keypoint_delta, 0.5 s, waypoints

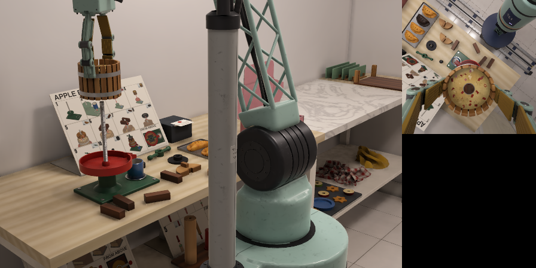R -303 285 1507, 0 100 0, -22 0 -98, 123. Base. Camera 683, 0 31 95, 100 1 0

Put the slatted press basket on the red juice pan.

R500667500499499490503500509 B500500500
